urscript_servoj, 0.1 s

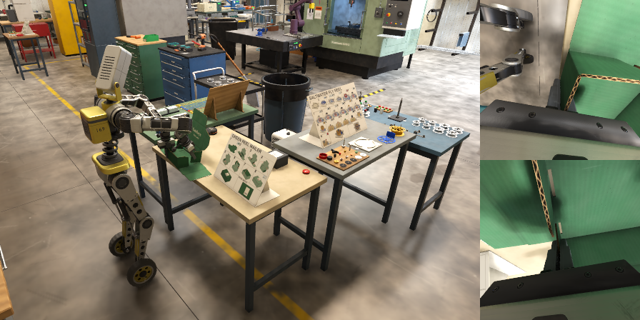R joints 88 38 -124 108 48 -56 92, 460 -170 58, 40 -2 -92, 4 100 0, 4. L joints 77 17 -113 97 74 -62 -9, 360 18 19, -2 -7 -100, 100 -9 -2, 3. Torso joints 472. Base. Camera -506 -1920 1120, 54 69 -48, 79 -61 0
servoj([1.5409, 0.6679, -2.1570, 1.8890, 0.8418, -0.9697, 1.6057]) # right
rq_move(247) # right
servoj([1.3377, 0.2941, -1.9699, 1.6941, 1.2969, -1.0820, -0.1609]) # left
rq_move(249) # left
set_torso([0.472])
set_base([0.000, 0.000, 0.0000])

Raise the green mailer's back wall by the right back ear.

servoj([1.5160, 0.6721, -2.1767, 1.9298, 0.7200, -0.9801, 1.6875]) # right
rq_move(245) # right
servoj([1.3440, 0.2922, -1.9652, 1.6945, 1.2925, -1.0848, -0.1443]) # left
rq_move(255) # left
set_torso([0.468])
set_base([0.000, 0.000, 0.0002])
